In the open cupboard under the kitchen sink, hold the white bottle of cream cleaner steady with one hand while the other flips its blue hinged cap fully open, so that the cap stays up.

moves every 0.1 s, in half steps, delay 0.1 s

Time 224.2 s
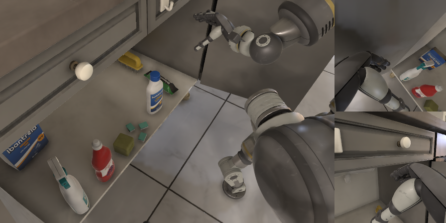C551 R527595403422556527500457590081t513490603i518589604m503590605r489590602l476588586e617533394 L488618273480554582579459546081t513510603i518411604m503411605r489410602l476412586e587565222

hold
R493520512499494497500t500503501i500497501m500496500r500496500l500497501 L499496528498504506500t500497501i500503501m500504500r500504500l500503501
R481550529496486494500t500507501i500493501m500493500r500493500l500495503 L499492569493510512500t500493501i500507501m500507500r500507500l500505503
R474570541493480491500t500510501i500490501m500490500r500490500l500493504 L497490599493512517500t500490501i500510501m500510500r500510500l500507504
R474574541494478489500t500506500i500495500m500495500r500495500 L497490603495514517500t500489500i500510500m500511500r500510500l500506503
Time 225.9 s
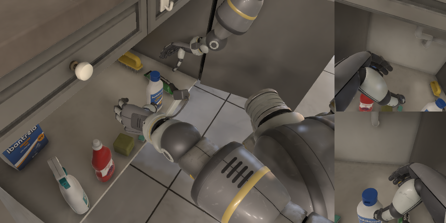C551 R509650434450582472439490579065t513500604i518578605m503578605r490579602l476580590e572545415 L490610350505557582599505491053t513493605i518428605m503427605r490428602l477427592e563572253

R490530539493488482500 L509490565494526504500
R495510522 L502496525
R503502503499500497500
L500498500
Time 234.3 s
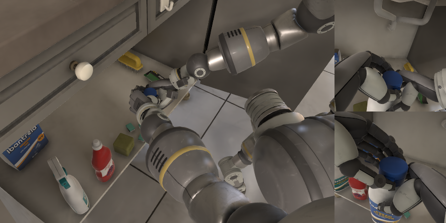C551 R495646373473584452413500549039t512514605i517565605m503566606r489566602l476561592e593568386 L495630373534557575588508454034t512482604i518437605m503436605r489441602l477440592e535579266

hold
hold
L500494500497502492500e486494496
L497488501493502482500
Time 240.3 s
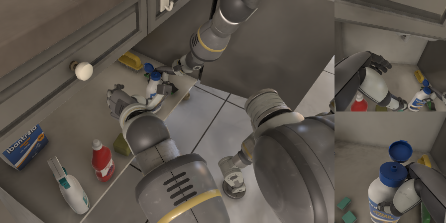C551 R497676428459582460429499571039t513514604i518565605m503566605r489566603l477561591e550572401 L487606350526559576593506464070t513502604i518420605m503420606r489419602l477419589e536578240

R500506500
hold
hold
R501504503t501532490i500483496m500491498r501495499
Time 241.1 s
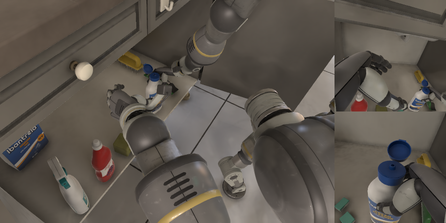C551 R496678428459582460430499571042t514512605i518566605m503567605r490566603l477561591e543576395 L487606350526559576593506464070t513502604i518420605m503420606r489419602l477419589e536578240

Rt499500500i500501500m500501500l500502500
Rt499498499i500503500m500503500r500503500l500504500
Rt499495499i500506500m500506500r500506500l500506500
Rt499492499i500508500m500509500r500509500l500511500
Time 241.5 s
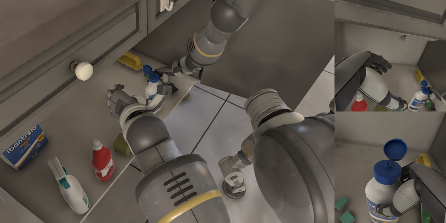C551 R497678428459582460430500571046t513510604i518569605m503569605r490569603l477564592e544576395 L487606350526559576593506464070t513502604i518420605m503420606r489419602l477419589e536578240

Rt499492500i500510500m500510500r500510500l500512499
Rt500492501i500510500m500511500r500511500l500511498
Rt500494501i500508500l500507498
Ri500503500m500504500
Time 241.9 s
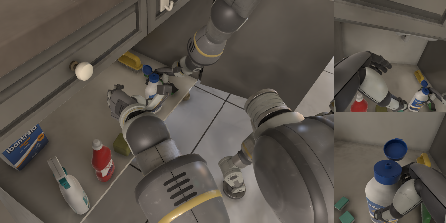C551 R497678428459582460430500571069t513500604i518582606m503582606r490582603l477579590e544576395 L487606350526559576593506464070t513502604i518420605m503420606r489419602l477419589e536578240

Rt500499500i500499500m500500499r500500499
Ri500498500m500498500r500498499l500501500
Ri500498500m500497500
hold
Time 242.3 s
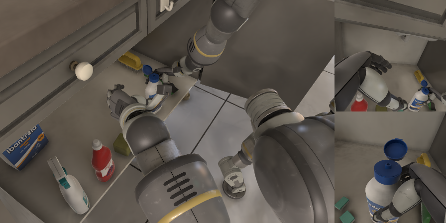C551 R497678428459582460430500571071t513498605i518582606m503583605r490582602l477581589e544576395 L487606350526559576593506464070t513502604i518420605m503420606r489419602l477419589e536578240

hold
hold
hold
hold
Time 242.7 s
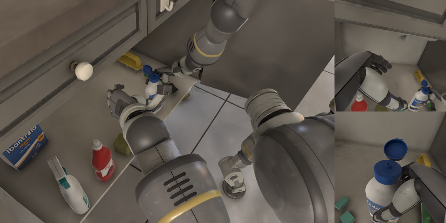C551 R497678428459582460430500571070t513498605i518581606m503581605r490582602l477580590e544576395 L487606350526559576593506464070t513502604i518420605m503420606r489419602l477419589e536578240

hold
hold
hold
R502498501
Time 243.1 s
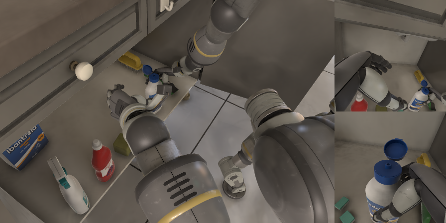C551 R497678428459582460430500571070t513498605i518581606m503581605r490581602l477580590e544576395 L487606350526559576593506464070t513502604i518420605m503420606r489419602l477419589e536578240

R515488511
R530478521
R539468525
R544464523
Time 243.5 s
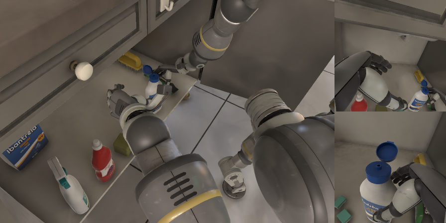C551 R501675431459582460430500572070t513498605i518581606m503581605r490582602l477580590e550572401 L487606350526559576593506464070t513502604i518420605m503420606r489419602l477419589e536578240

R552460522
R556456517
R562450518
R563450520
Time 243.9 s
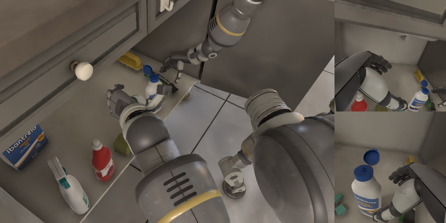C551 R513666435459582460430500572070t513498605i518581606m503581605r490582602l477580590e564562411 L487606350526559576593506464070t513502604i518420605m503420606r489419602l477419589e536578240

R540470513
R514490504
hold
L500500500
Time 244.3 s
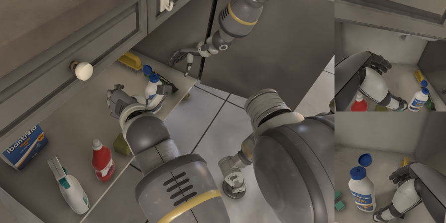C551 R520660438459582460430500571070t513498605i518581606m503581605r490582602l477580590e572554416 L487606350526559576593506464070t513502604i518420605m503420606r489419602l477419589e536578240

hold
hold
hold
hold
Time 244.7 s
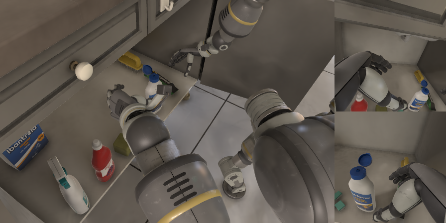C551 R520660437459582460430500571070t513498605i518581606m503581605r490582602l477580590e572554416 L487606350526559576593506464070t513502604i518420605m503420606r489419602l477419589e536578240

hold
hold
hold
hold
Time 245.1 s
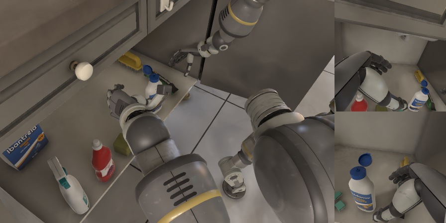C551 R520660437459582460430500571070t513498605i518581606m503581605r490582602l477580590e572554416 L487606350526559576593506464070t513502604i518420605m503420606r489419602l477419589e536578240

hold
hold
hold
hold
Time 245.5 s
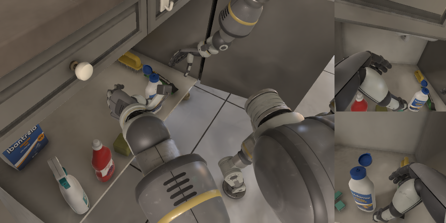C551 R520660437459582460430500571070t513498605i518581606m503581605r490582602l477580590e572554416 L487606350526559576593506464070t513502604i518420605m503420606r489419602l477419589e536578240

done
